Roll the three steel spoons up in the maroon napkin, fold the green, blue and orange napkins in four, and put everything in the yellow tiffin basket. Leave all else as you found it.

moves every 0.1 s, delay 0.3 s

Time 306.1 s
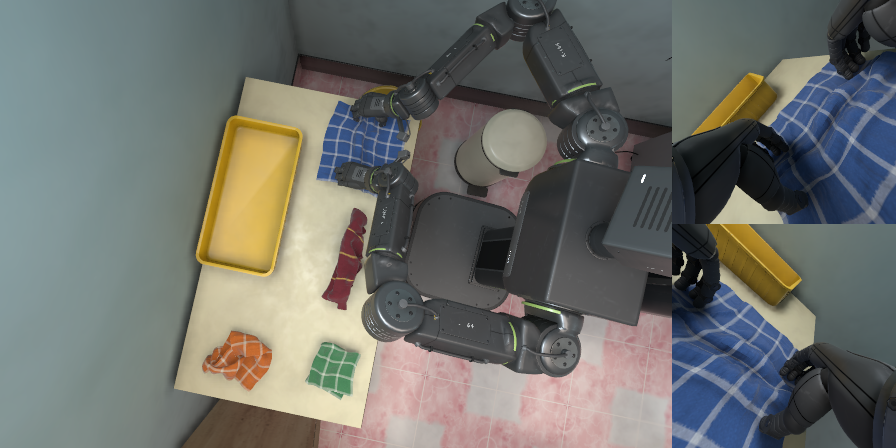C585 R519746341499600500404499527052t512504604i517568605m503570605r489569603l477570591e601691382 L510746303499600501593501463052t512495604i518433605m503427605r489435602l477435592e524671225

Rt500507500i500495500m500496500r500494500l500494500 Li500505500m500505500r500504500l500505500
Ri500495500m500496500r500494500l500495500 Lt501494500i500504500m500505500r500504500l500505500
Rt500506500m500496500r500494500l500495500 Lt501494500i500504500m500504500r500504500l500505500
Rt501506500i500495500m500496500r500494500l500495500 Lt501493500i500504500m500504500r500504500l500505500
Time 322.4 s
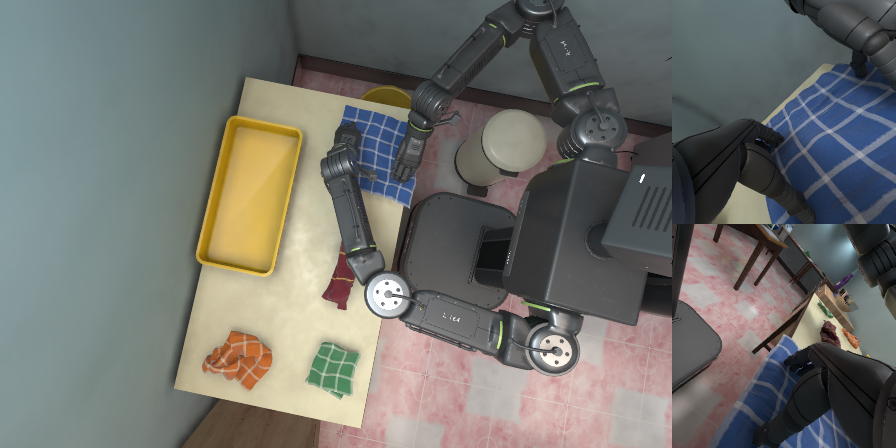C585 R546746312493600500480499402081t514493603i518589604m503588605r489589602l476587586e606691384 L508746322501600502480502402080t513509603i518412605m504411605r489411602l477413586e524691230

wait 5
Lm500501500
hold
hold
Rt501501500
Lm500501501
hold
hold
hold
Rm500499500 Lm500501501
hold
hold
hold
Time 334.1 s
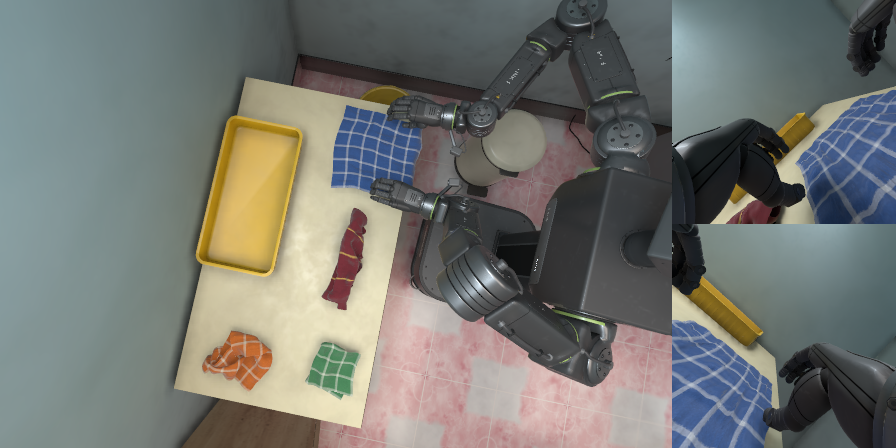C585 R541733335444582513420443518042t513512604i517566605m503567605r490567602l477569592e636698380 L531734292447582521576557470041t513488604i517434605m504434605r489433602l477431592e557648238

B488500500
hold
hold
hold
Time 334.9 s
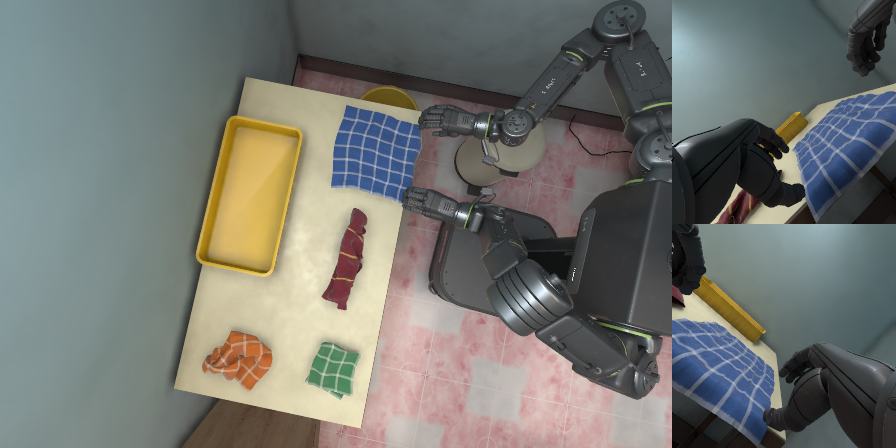C585 R557734331445582513420443518042t513512604i517566605m503567605r490567602l477569592e653698375 L548735287447582521577557470041t513488604i517434605m504434605r489433602l477431592e575649234

R500500499
hold
hold
hold
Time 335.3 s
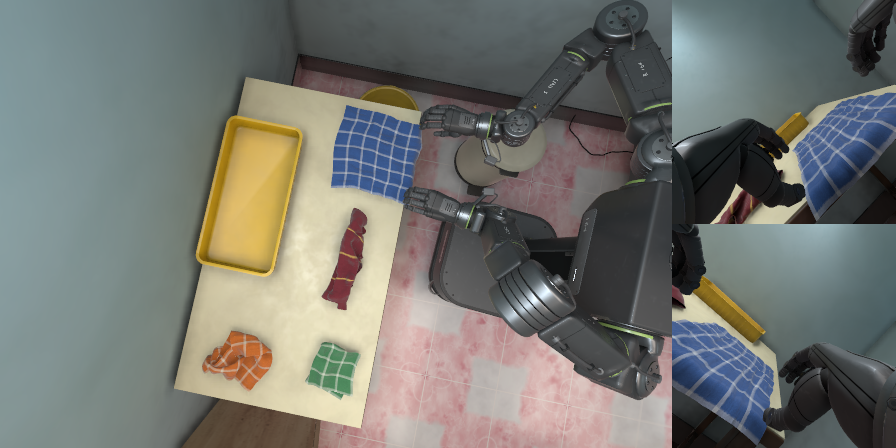C585 R558734331444582513420443518042t513512604i517566605m503567605r490567602l477569592e653698375 L549734287447582521577557470041t513488604i517434605m504434605r489433602l477431592e575648234

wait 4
R500500500500500501500t500497501i500504500m500503500r500503500l500503500 L500500499501502500500t500503500i500497500m500497500r500497500l500497500
R499502502501500503500t500496501m500504500r500504500 L500501500503505500500t500504500i500496500m500496500r500496500e491506490
R498505504501500505500t500497500r500503500l500503500 L500502500505508499500l500497500e484511481
R497507504502500507500 L499503500506511499500e479515473
R497509504502500507500i500501500 L499503500507512499500e477518469
R498511503502500508500 L499503500507513499500e478520467
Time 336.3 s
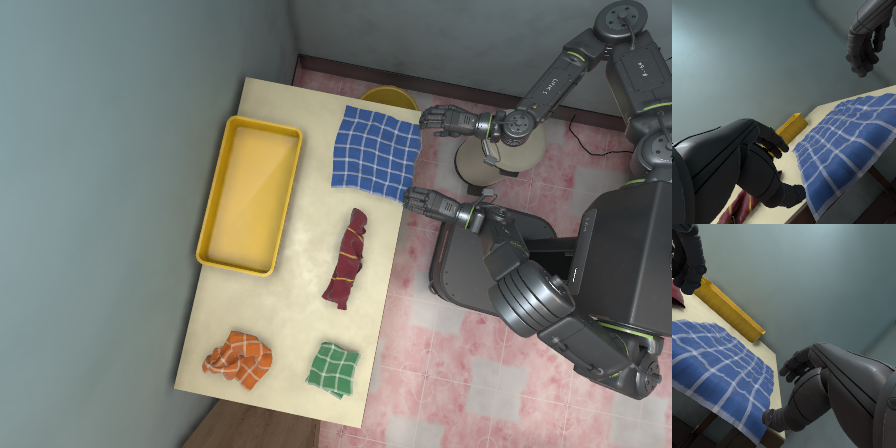C585 R558734331444582513421442518047t512509605i517569605m503569605r490570602l477572592e654698375 L549734287447582522576557469046t513490604i518431605m504431605r489430602l477428592e574649233

R500512502502500508500 L498503501508513499500e479522466
R502512500502500508500 L498504501508513499500e480523465
R502512499502500507500 L498505501508513499500e482526465
R502512498501500506500 L499506500508513500500e484528466
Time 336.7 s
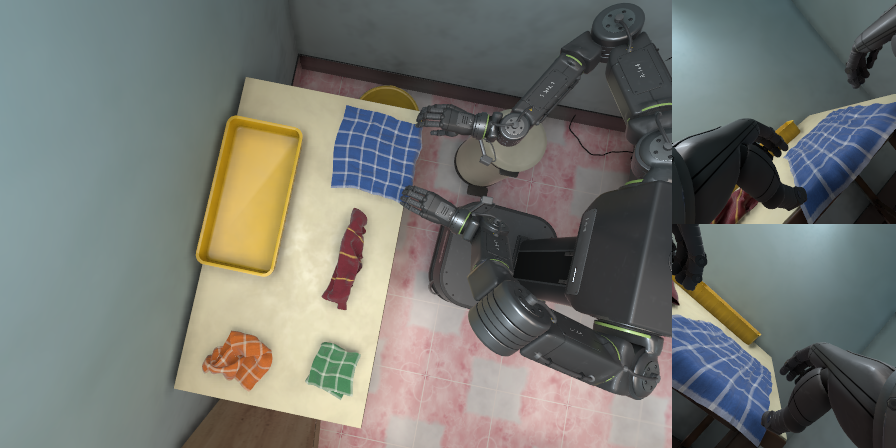C585 R556737333438577514425436517049t512508604i517570605m503570605r490571602l477573592e654700374 L548735288452581534573559464049t513492604i518430605m504430605r489429602l477427592e567654224

R502513498501500505500 L499508500509512502500e485534466
R502512499501500504500 L500511499510510504500e487538471
R501512499 L502514498509506506500e490541480
R501512499 L503517497508502508500e493541489
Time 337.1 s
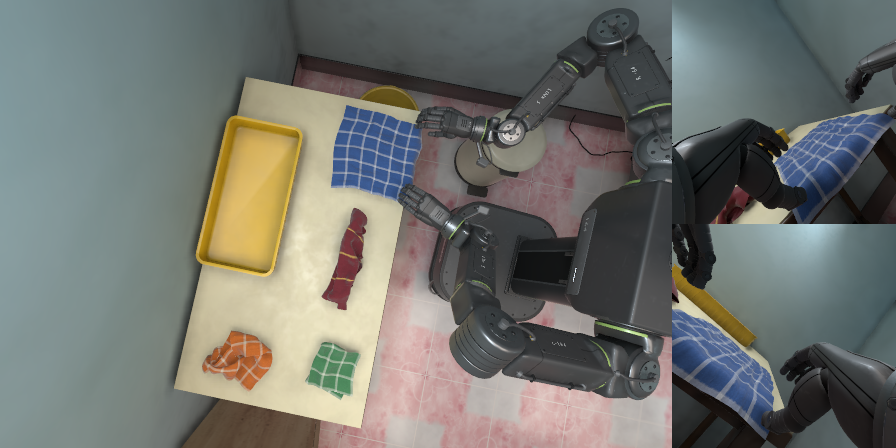C585 R557741333431571516431430516049t512508604i517571605m503570605r490571602l477573592e654703374 L548737289459578547568561459049t513492604i518430605m504430605r489429602l477427592e562662213

R500512499 L503518498506499507500e496539496
R499511500 L502518498504499505500e497535498
R497510500 L501517499503499503500e499528496
R495509500 L499517499e500524497
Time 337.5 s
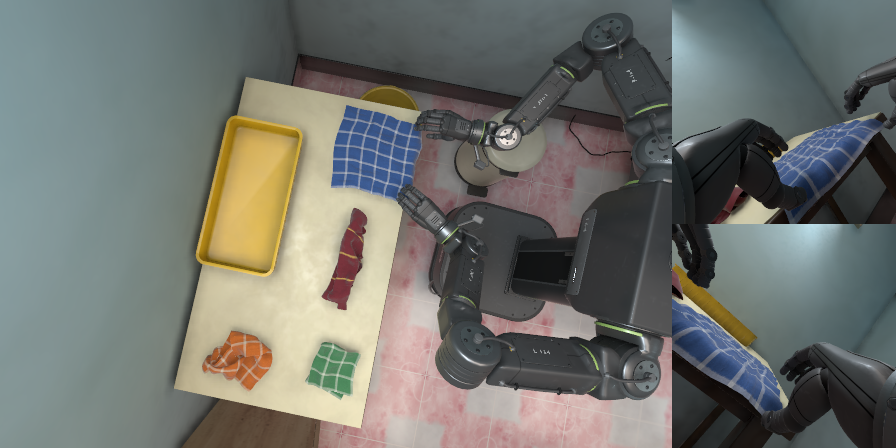C585 R557745333429568516433427515049t512508604i517571605m503570605r490571602l477573592e654706373 L548741289459570558560569460049t513492604i518430605m504430605r489429602l477427592e558674206

R493506501 L496514500e500520494
R491503502 L492511501e500516493
R490501502 L489507502e500512492
R491499502 L488503502e500509491
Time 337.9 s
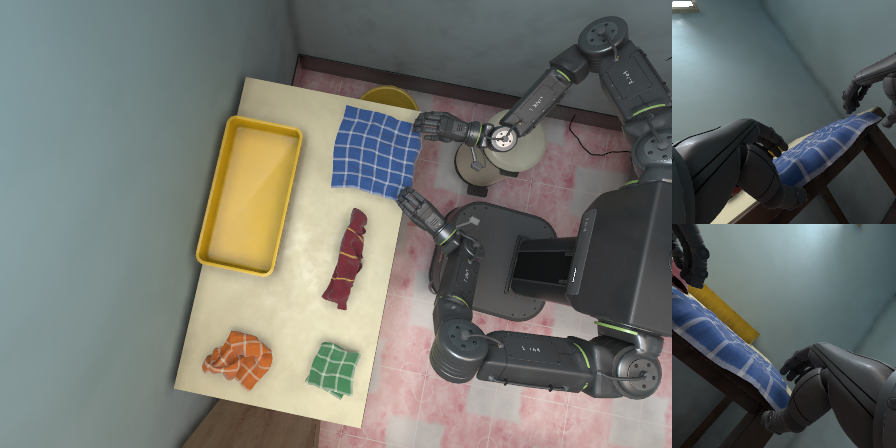C585 R556749333429568516433427515049t512508604i517571605m503570605r490571602l477573592e653708372 L548747289455566560558573463049t513492604i518430605m504430605r489429602l477427592e557684205

R493499501 L490500502e500507491
R495499501 L493499501e500506491
L496499500e500504494
Le500502496
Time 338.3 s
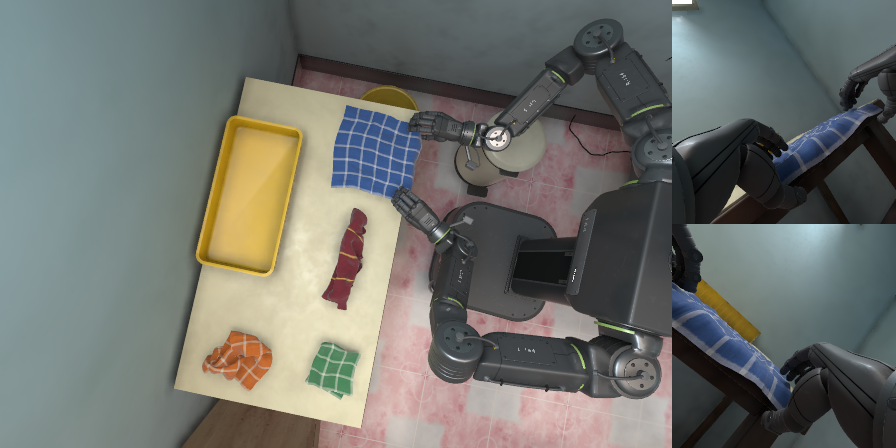C585 R553750334429568516433427515049t512508604i517571605m503570605r490571602l477573592e651709372 L545750290455566560557573463049t513492604i518430605m504430605r489429602l477427592e558689202

hold
hold
hold
R501497499 L502498499e500501499
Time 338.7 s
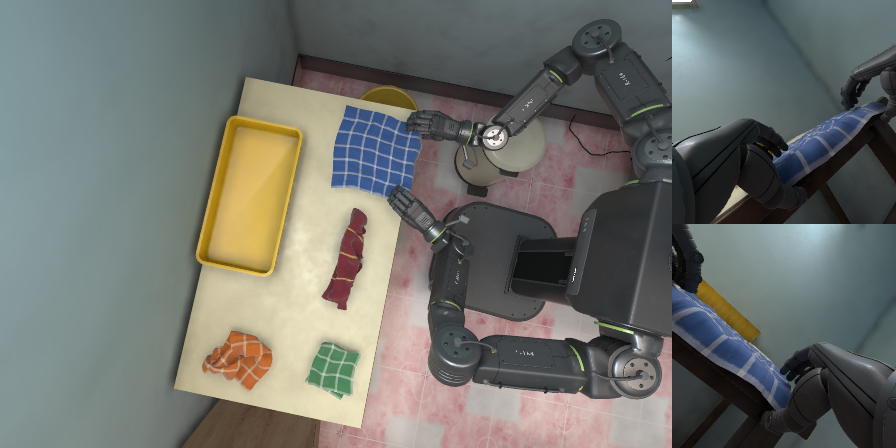C585 R551750335429569516433427515049t512508604i517571605m503570605r490571602l477573592e650709371 L543750291455566560558573463049t513492604i518430605m504430605r489429602l477427592e558691200

R502496498 L502496499e500503494
R502494498 L503494499e501506493
R503493498 L503493499e501507491
R503491499 L503493498e501506491
R503491499 L502492498e501506490
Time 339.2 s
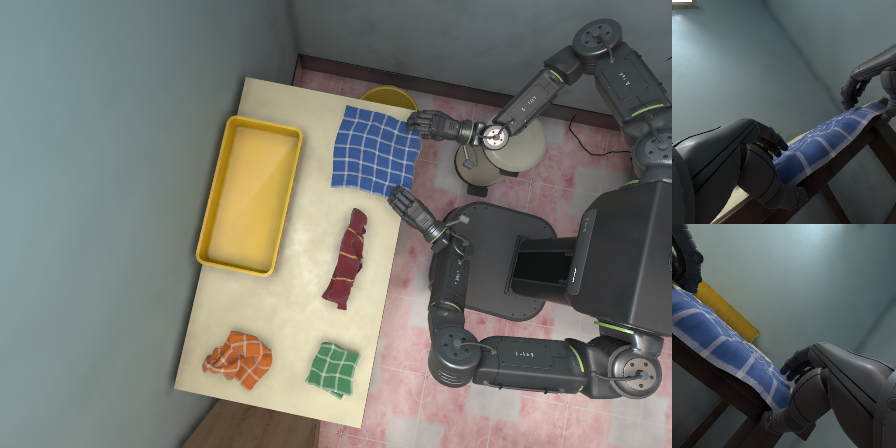C585 R551750335429569516433427515049t512508604i517571605m503570605r490571602l477573592e650709371 L543749291455566560557573463049t513492604i518430605m504430605r489429602l477427592e558691200

R502491499 L502492499e501505492
R502491499 L501491499e501505490
R501492499 L500492499e501504492
R500493499 L500493499e501505492
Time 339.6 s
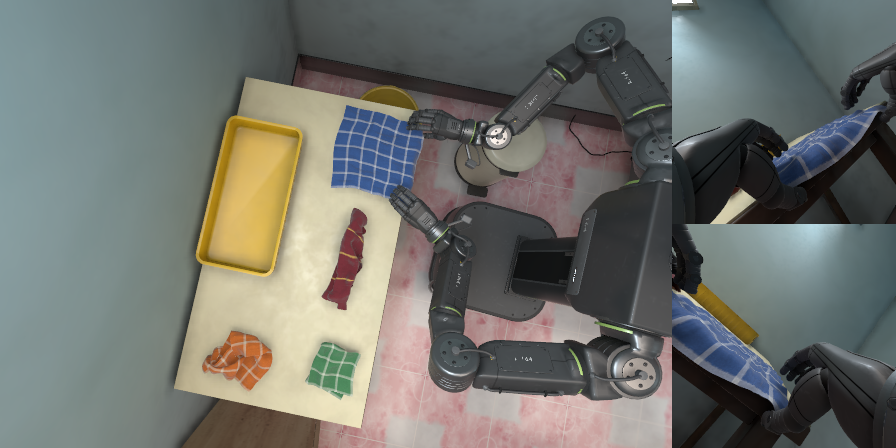C585 R552747334429568516433427515049t512508604i517571605m503570605r490571602l477573592e651707372 L544747290455566560558573463049t513492604i518430605m504430605r489429602l477427592e558693197

R499494499 L500494499e501505492
L500496499e502508494
R500496499
hold
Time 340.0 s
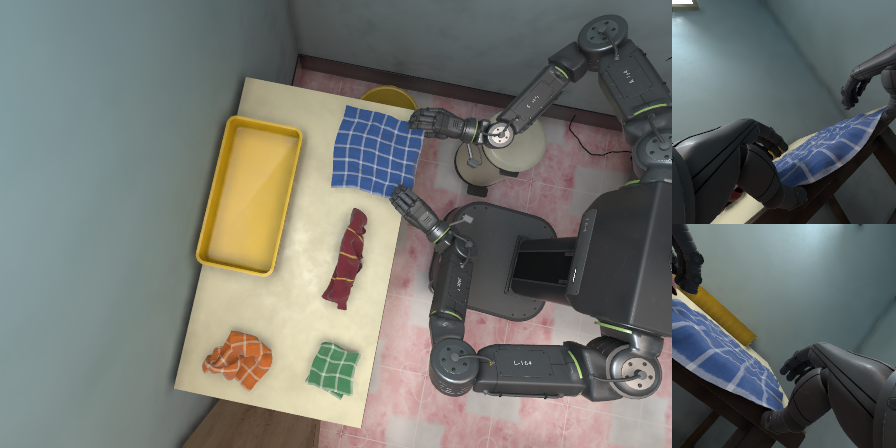C585 R552745334429569516433427515049t512508604i517571605m503570605r490571602l477573592e652706372 L543745290455566560558573463049t513492604i518430605m504430605r489429602l477427592e558694194

L500499499
hold
hold
hold
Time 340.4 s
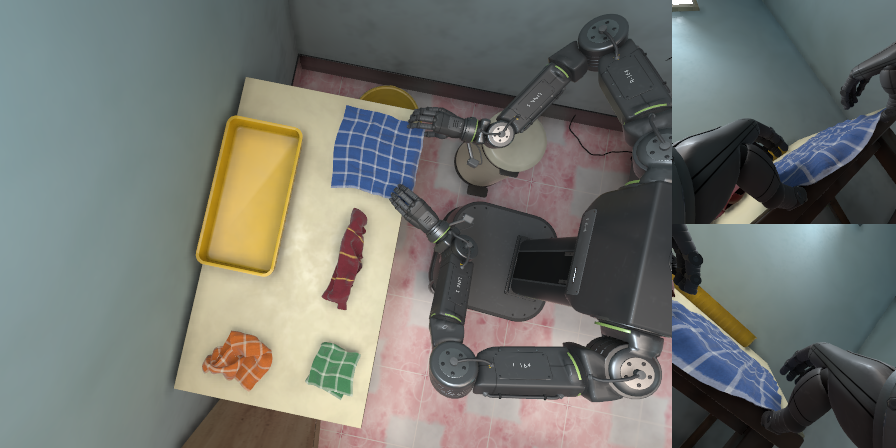C585 R552744334429569516433427515049t512508604i517571605m503570605r490571602l477573592e652706373 L543744290455566560557573463049t513492604i518430605m504430605r489429602l477427592e559696192

Rt500503500i500497500m500497500r500497500l500498500 Lt500496500i500503500m500503500r500503500l500503500
R501500499t500506500i500495500m500495500r500495500l500496500 Lt500494500i500505500m500505500r500505500l500505500e501504499
Ri500495500m500495500r500495500 L501500499i500505500m500505500r500505500
Rt500505500i500495500m500495500r500495500l500497500 Lt500495500i500505500m500505500r500505500l500504500
Rt500504500i500495500m500495500r500495500l500497500 Lt500496500i500505500m500505500r500505500l500504500
Rt500504500i500495500m500495500r500495500l500497500 Lt500496500i500505500m500505500r500505500l500504500
Rt500503500i500495500m500495500r500495500l500497500 Lt500497500i500505500m500505500r500505500l500504500
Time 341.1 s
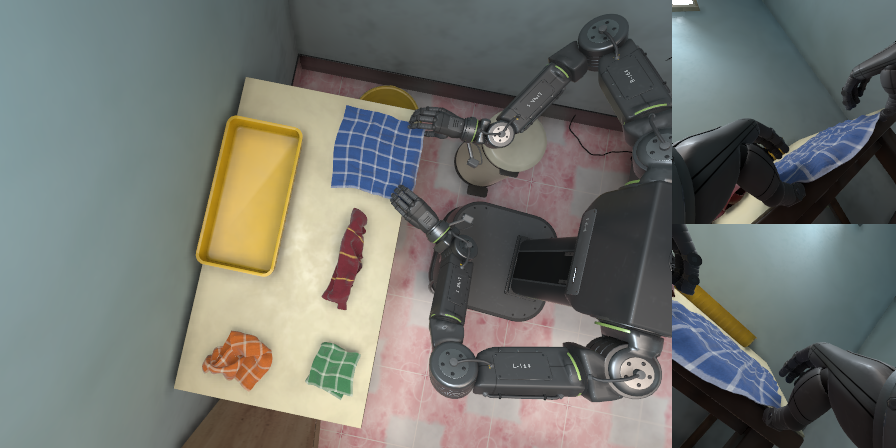C585 R552744334429568516433427515041t512513604i517566605m503566605r490567602l477569592e652706373 L543744290455566560557573463040t513487604i517434605m504434605r489433602l477432592e559696191

Rt500504500i500495500m500495500r500495500l500497500 Lt500499500i500505500m500505500r500506500l500504500
Ri500496500m500495500r500495500l500497500 L501499499t500501500i500505500m500505500r500505500l500504500
Rt500504500i500495500m500495500r500495500l500497500 Li500505500m500505500r500506500l500505500
Rt500499500i500495500m500494500r500495500l500496500 Li500505500m500505500r500506500l500505500
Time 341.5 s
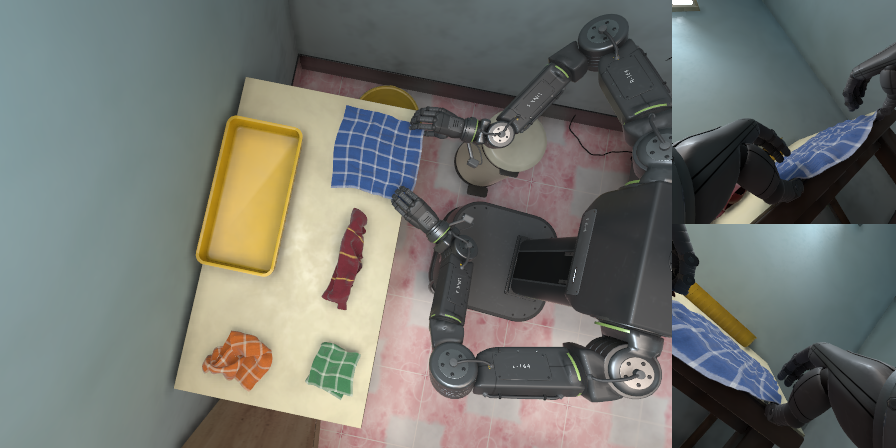C585 R552744334429568516433427515030t513517604i517560605m504560605r490560602l477566592e652706372 L543744290455566560557573463031t513484604i517440605m504440605r489439602l477436592e559697191

Ri500495500m500494500r500495500 Li500506500m500505500r500506500l500505500
Ri500495500m500494500r500495500l500496500 Li500506500m500505500r500506500l500505500
Ri500495500m500494500r500495500l500495500 Li500506500m500505500r500506500l500505500
Ri500495500m500494500r500495500l500495500 Li500506500m500506500r500506500l500505500
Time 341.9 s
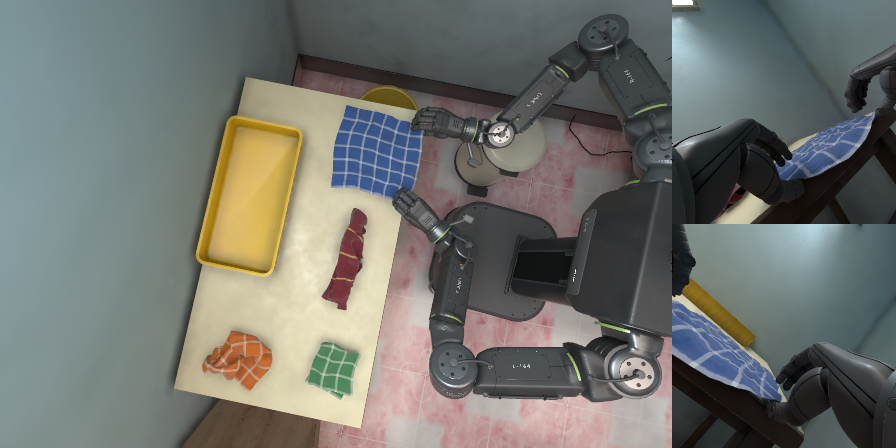C585 R552744334429569516433427515022t513519605i517554605m504554606r490554602l477562592e652706373 L543744290455566560557573463025t513484604i517446605m504446605r489446602l477442592e559697191

Ri500495500m500494499r500495500l500494500 Li500506500m500506500r500506500l500505500
Ri500495500m500494499r500494500l500494500 Li500506499m500506500r500506500l500505500
Ri500495500m500495500r500494500l500494500 Li500507498m500506499r500506499l500505500
Ri500494499m500495500r500494500l500494500 Lm500506499l500505500
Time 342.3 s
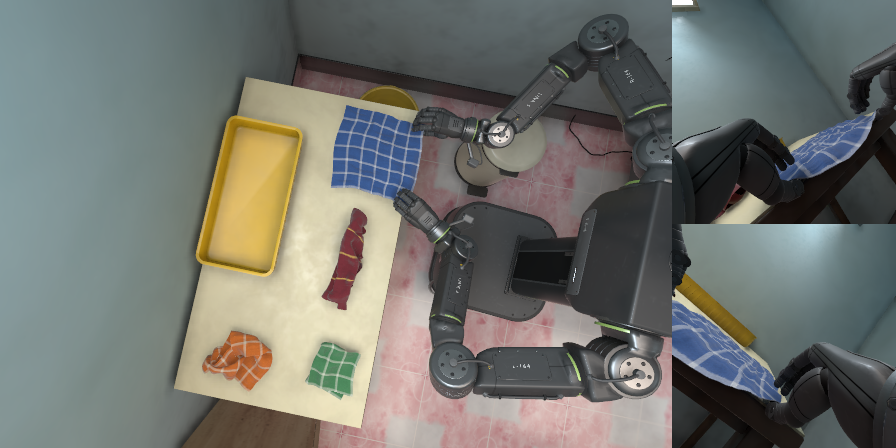C585 R552744334429569516433427515016t512518604i517548605m504546606r490548602l477556592e652706373 L543744290455566560557573463018t513484604i517453606m504453606r489454603l477448592e559697191

Ri500494498m500497500r500495500l500494500 Lt500489499m500501499l500507500
Rt500508499i500497499m500499499l501491499 Lt500494500i500499500m500501500r500501500l500503500
Rt501518496i499494497m500497498 Lt500493500i500501500m500501500l500504500
Rt502525493i499491496m501495497 Lt500489498i500502499m500502499
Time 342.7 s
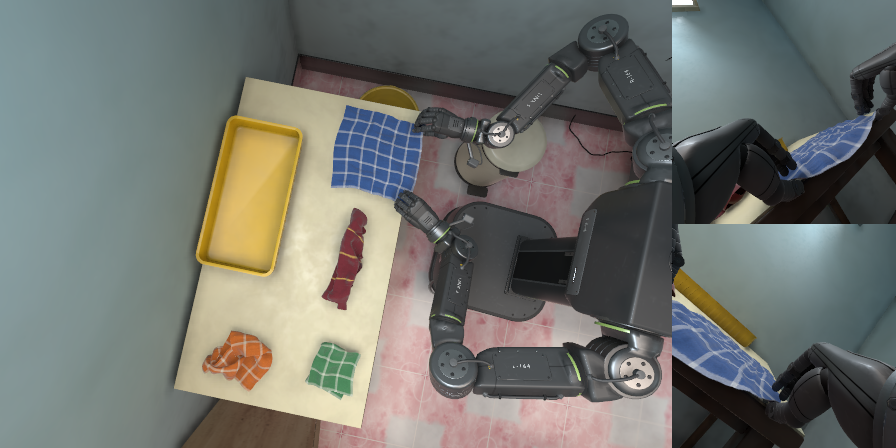C585 R552744334429569516433427515010t513518604i517542606m503539605r489541603l476549592e652706373 L543744290455566560557573463011t513484604i518461604m504460605r489461602l477455592e559697191

R500499500500500501500t502517496i500494498m500497499 Lt500489498m500502499
Rt502513496i500493497m500497499 Lt500489498e501504498
R501500499t502514495i499491495m500496498 L500500499m500501500
R502500499t502516495i498491496 Le502508495
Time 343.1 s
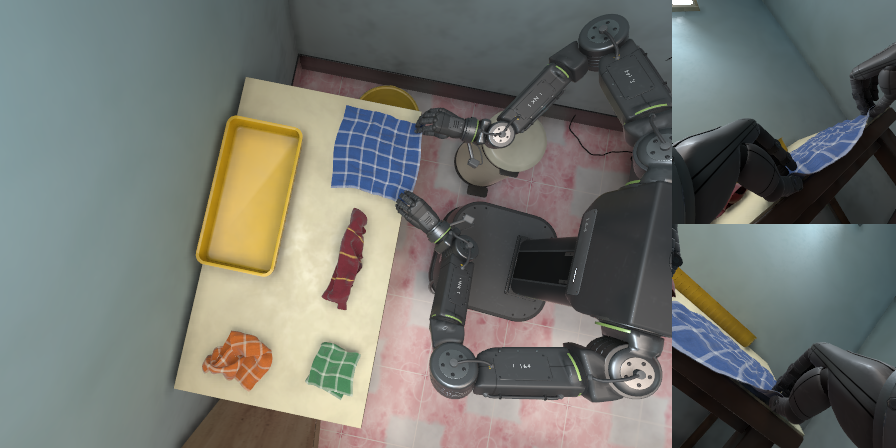C585 R552744334429569516433427515000t512527603i517538604m504536604r489538603l477540591e652706373 L544744290455566560558573463005t514480605i518462604m504462605r489462602l476460592e559697191

Rt503517494i498491496 L501500498t499492498i500501500m500501500
R502501499t503518493m500495497 L501500498
R502501499t503519493i498490495 L501500498
R503501499t504520492i499489494 L501501498t499492498i499503499
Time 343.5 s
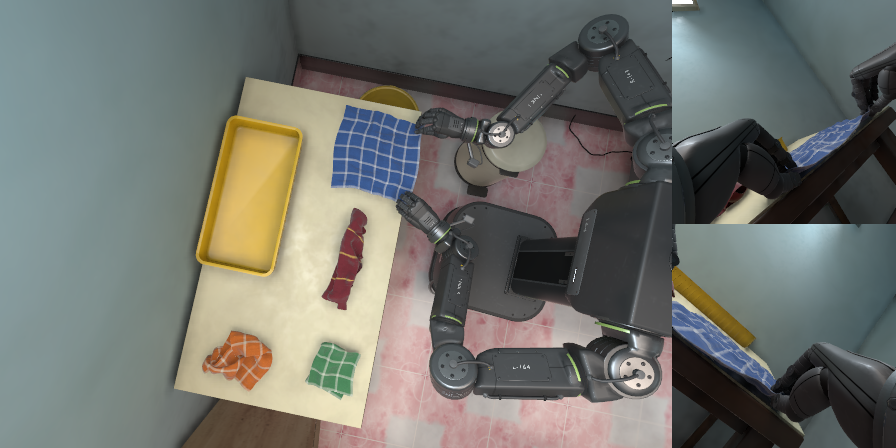C585 R552744334428568516434427515000t512529603i518536603m504537605r489538603l477540591e652706372 L544744290455566560558573463000t514476604i518463603m504463604r489462602l477460592e559698190

Rt503521491i499488493 L502501497
R502500498t503522490m498493496
R502500498t503523490i498487493 L502501497
R502501498t504524489 L502501498t500492498i500504498m500501500
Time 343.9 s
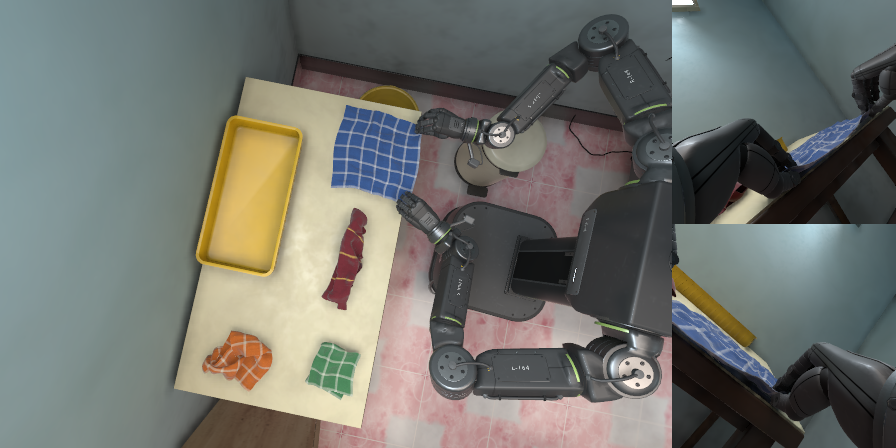C585 R553744334428568516434427515000t512529603i517537604m506537605r489538603l477540591e652706373 L544744290455566560558573463000t514474604i518463604m504464604r489462602l477460592e559699190

R503501499i498486492 L503501498t500491498i500505498
Rt504525488m499492495 Lt500490497i499506497
L502500498t500489497m500502499
R502500499 L502500498t500488497i498508497
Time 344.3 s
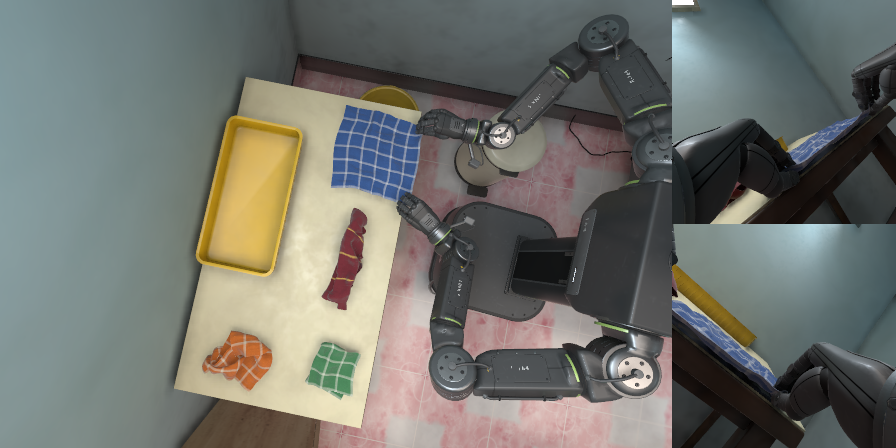C585 R553745334428568516434427515000t512530603i517537604m505538605r489538603l477540591e652706372 L544745289455566560558573463000t513473604i518462604m504464604r489462602l477460592e560699189

Lt501488496
L501500498
hold
hold
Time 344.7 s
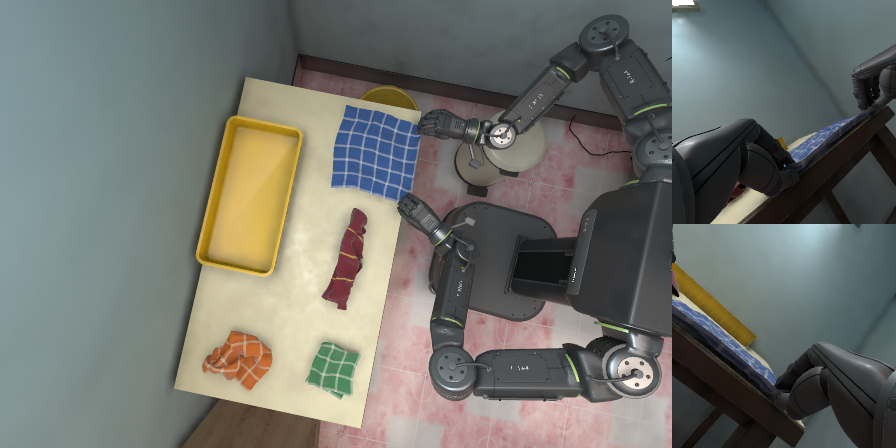C585 R554745334428568516434427515000t512531603i518538604m504537605r489538603l477540591e653707372 L545745289455566560557573463000t513472604i517460605m503464605r489462602l477460592e560700189

hold
R500497499500500499500 L500497499499500499500
R500494499500500498500 L500494499499500498500
R499490500499500496500 L498490500499500497500
R498487500499500495500 L497487500499500495500
R496485501498500494500 L496485500498500494500
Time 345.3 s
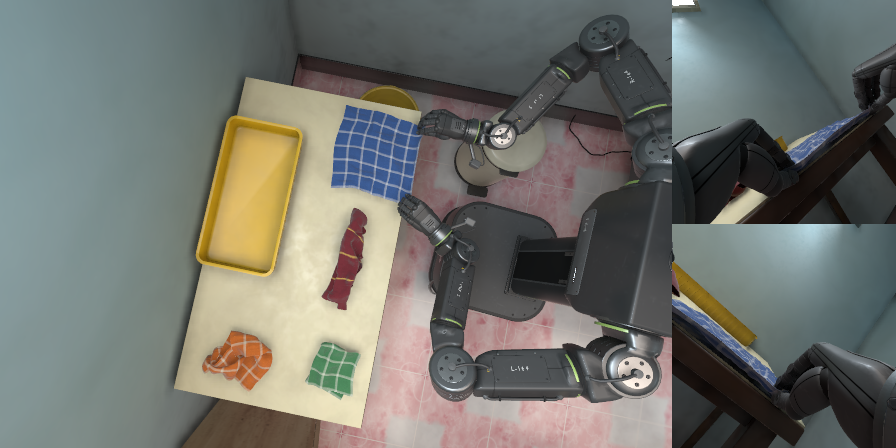C585 R554745334429568516434427515000t512531603i518538604m504536604r489538603l477540591e653707373 L545745289455566560558573463000t513472604i516461604m503464604r489462602l477460592e560700189

R496484500498500493500 L496485500498499493500
R495485501498500492500 L495485500497499492500
R494485500498500491500 L494485500496499492500
R493485501498500490500 L493485501496499491500e497476501
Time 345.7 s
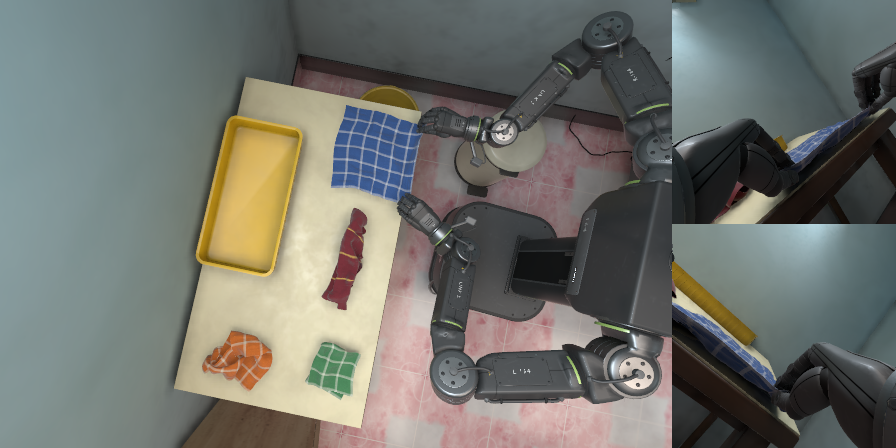C585 R553743334432571515431430516000t512531603i518538604m504536604r489538603l477540591e653704373 L544743289458568559560570462000t513472604i516461604m503464604r489462602l477460592e559697188

R493485501498500489500 L493485502495498491500
R492486501497500489500 L493486502495498490500
R492486501497499489500 L492486502495497489500
R491486501497499488500 L492486502495497489500
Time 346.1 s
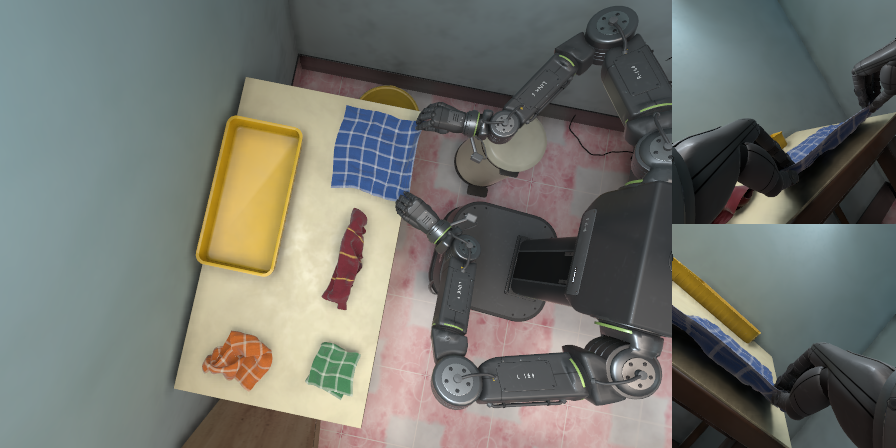C585 R552738335438578514425437518000t512531603i518538604m504536604r489538603l477540591e651701374 L543738289463574556567563460000t513472604i516461604m503464604r489462602l477460592e558691187

R491486501497500488500 L492487502495497489500
R492487502497500489500 L493488502495498490500
R493489501497500491500 L493489501496498491500
R495491501498500493500t504523489 L495491501497499493500
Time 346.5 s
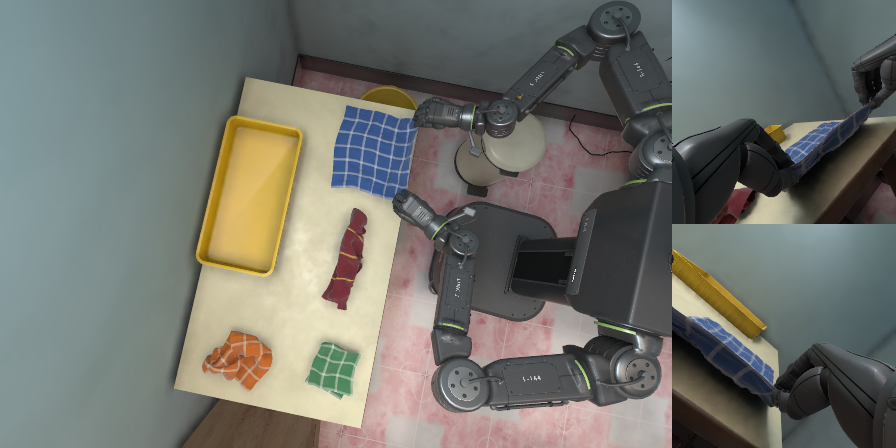C585 R549734335450586511416449519000t512531603i518538604m504537604r489538603l477540591e649697374 L540734290472582551575551459000t513472604i516461604m503464604r489462602l477460592e558683188

R496493500499500494500 L496493500498499495500
R498495499 L498495500
hold
hold
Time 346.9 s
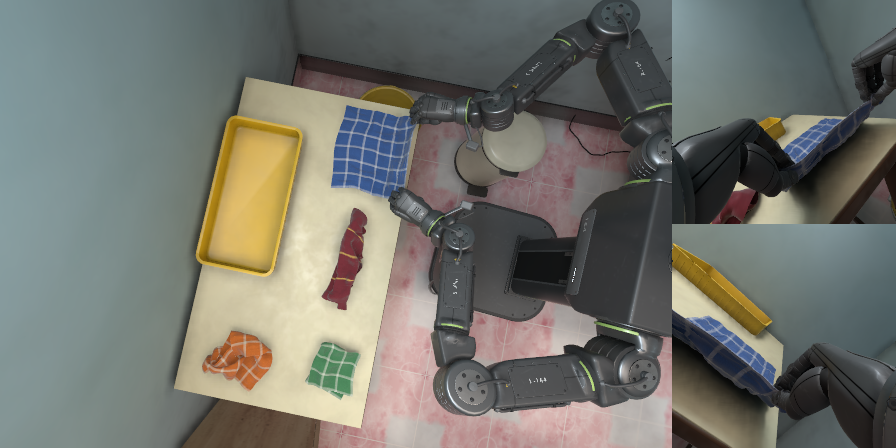C585 R546730336460591508411459521000t512531603i518538604m504537604r489538603l477540591e645695374 L538731291480586546581541459000t513472604i516461604m503464604r489462602l477460592e558677190

hold
R500498500499500497500 L500499499498500497500e500493503
R498498500498500494500 L498499499497499494500e501486506
R496497501498500490500 L496498500495499490500
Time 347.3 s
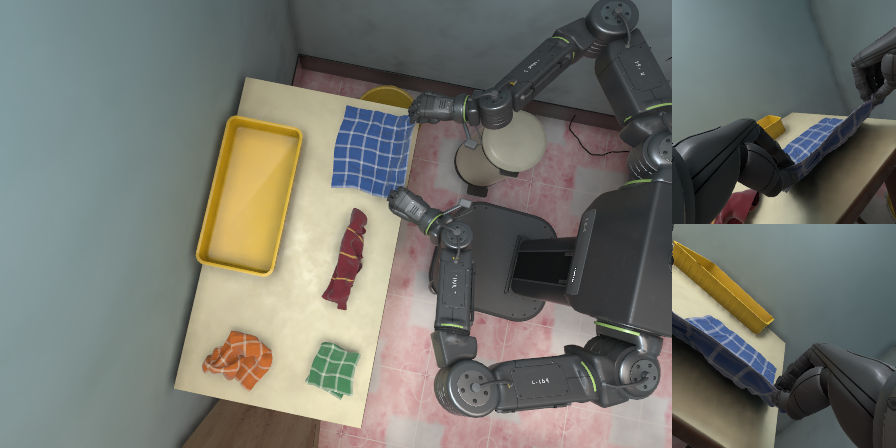C585 R546729336463593507410462521000t512531603i518538604m504537604r489538603l477540591e644694374 L537729291482587545582539459000t513472604i516461604m503464604r489462602l477460592e558675190

R495498501497500487500 L495498500494499488500
R494497501497500485500e483489497 L495496501493499486500
R495497500497500484500 L495496501493499485500
R495496500497500483500 L495496501493499484500
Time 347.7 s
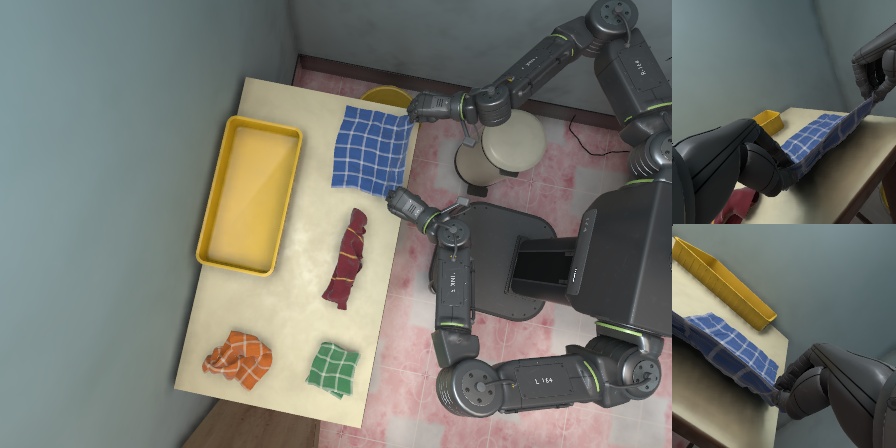C585 R545729336470595506407469522000t512532603i518538604m504537604r489538603l477540591e643693374 L536730291488590542585531458000t513472604i516461604m503464604r489462602l477460592e558672191

R495496500497500483500 L495496501493499485500t502486495i500509496
R495496500497499485500 L495496501494499486500t501487496i500508497
R495497500498499487500 L496497501494499488500
R497498500498499490500 L497497500496499490500
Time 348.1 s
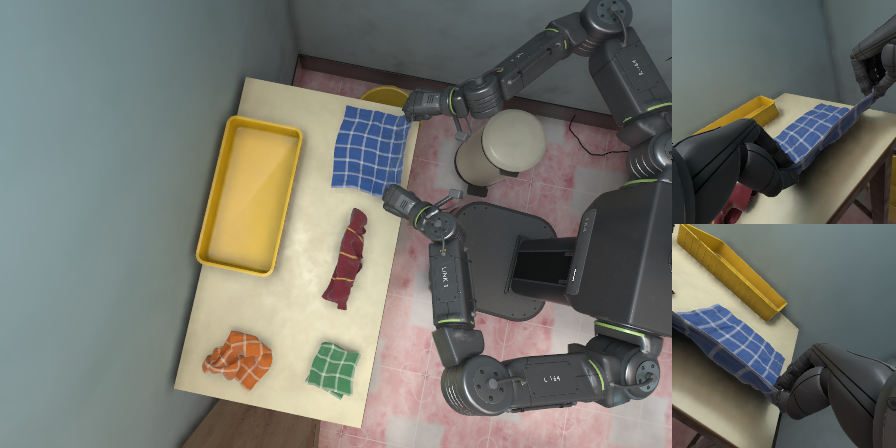C585 R544729337488599502403487523000t512532603i518538604m504537604r489538603l477540591e637689372 L535729291503594534589513457000t513472604i516461604m503464604r489462602l477460592e559665194

R498498500499500492500 L498498500497499492500
R499498499 L499498500
hold
hold
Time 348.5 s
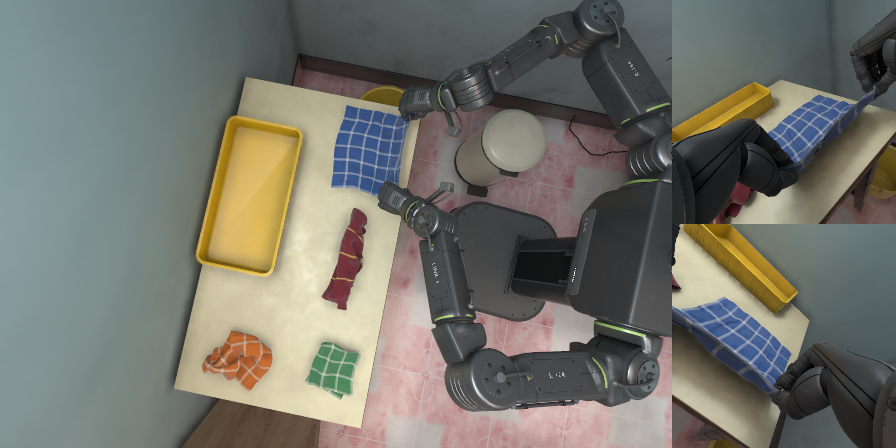C585 R543728337502600499402502522000t512532603i518538604m504537605r489538603l477540591e631687370 L534728292516595529591498458000t512472604i516461604m503464605r489462602l477460592e560661198

R501499499
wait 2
B503500500
B512500500
B525500500
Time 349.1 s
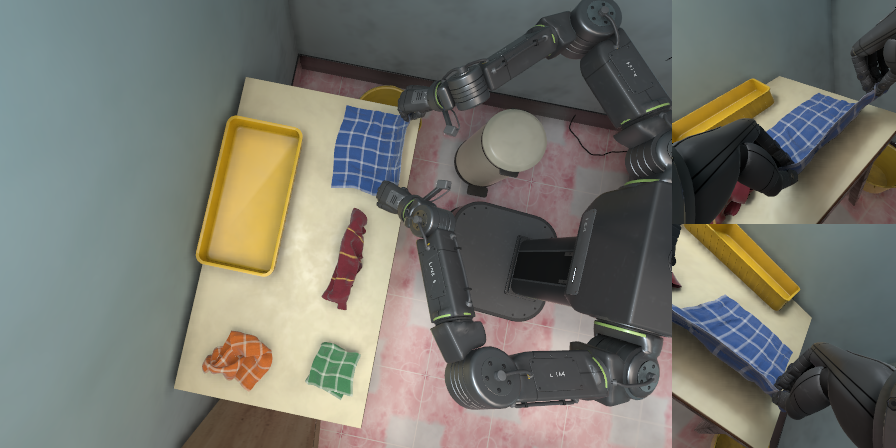C585 R542728337505600499403505522000t512532603i518538604m504537605r489538603l477540591e629687370 L534728292518594528591495458000t512472604i516461604m503464605r489462602l477460592e560661199

B538500500
B546500500
B549500500
B546500500
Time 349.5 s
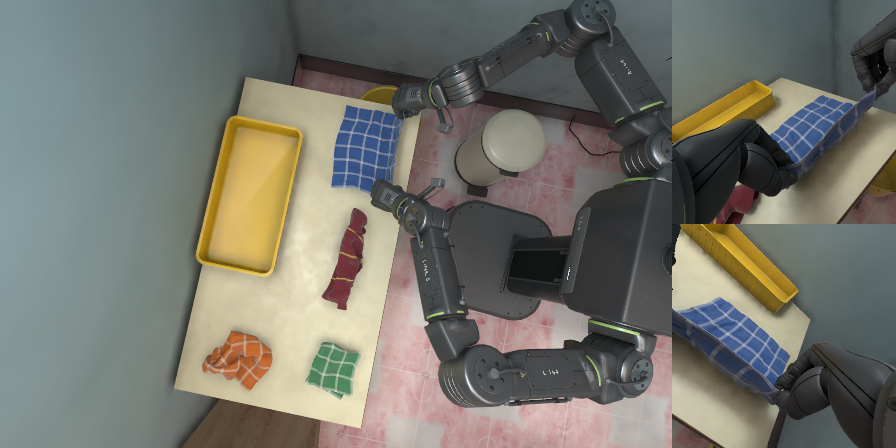C585 R537727338505600499403505522000t512532603i518538604m504537605r489538603l477540591e625687371 L528727293518594528591495458000t512472604i516461604m503464605r489462602l477460592e556661200

B540500500
B530500500
B517500500
hold
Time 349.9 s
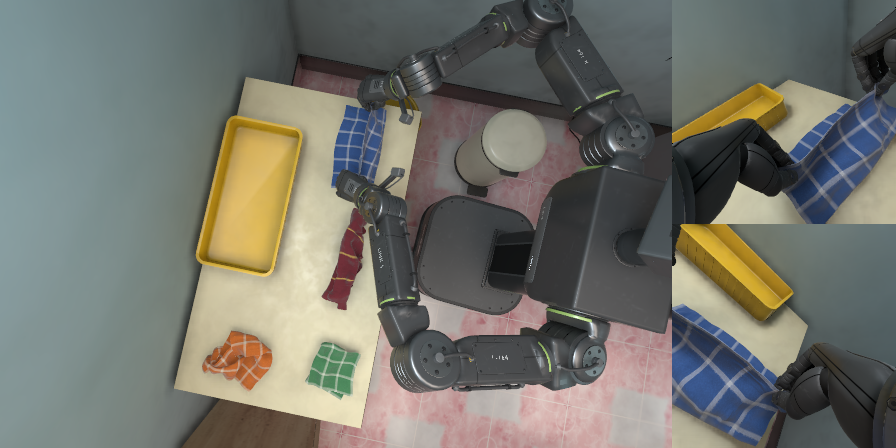C585 R517728344505600499403505522000t512532603i518538604m504537605r489538603l477540591e606687376 L508728299519594528591494458000t512472604i516461605m503464605r489462602l477460592e537661205

hold
hold
hold
hold
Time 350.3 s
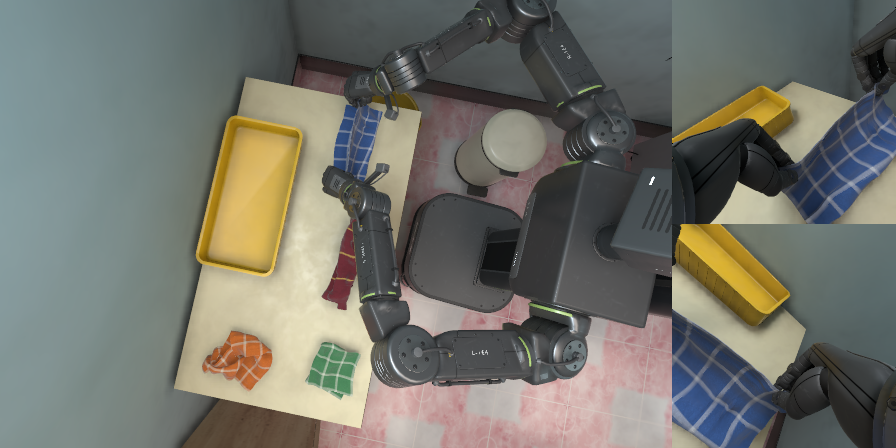C585 R511728345505600499403505522000t512532603i518538604m504537605r489538603l477540591e599687378 L502728300518594528591495458000t512472604i516461605m503464605r489462602l477460592e529661207

hold
hold
hold
hold
